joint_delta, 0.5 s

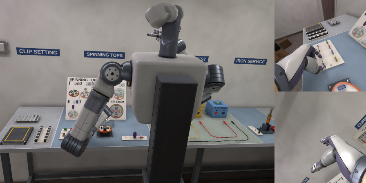R joints 51 16 -27 126 11 -66 119, 570 -32 1430, 50 86 11, 86 -51 8, 96, tips 15 -12 123, 21 106 124, 4 106 125, -13 107 122, -28 104 102. L joints -16 27 -14 118 -24 -94 122, 384 366 847, 39 6 -92, 7 -100 -4, 16, tips 15 -25 125, 16 -69 126, 6 -44 74, -10 -40 67, -21 -39 60. Torso joints 808. Base. Camera -884 260 1594, 92 -14 -35, -13 -99 8

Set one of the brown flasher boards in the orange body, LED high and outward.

L501493497481493510508496t500496499i500503499m500500500r500500499l500500500 B500500500
